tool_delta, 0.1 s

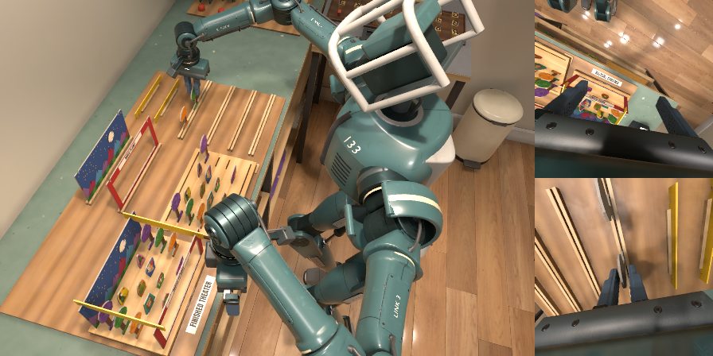R -209 946 1029, 0 100 0, -96 0 26, 16. L -33 718 290, 0 100 0, -1 0 -100, 110. Base. Camera 1046, 3 81 58, 100 -4 0

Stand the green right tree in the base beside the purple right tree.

R500500500500500500484 B500500500
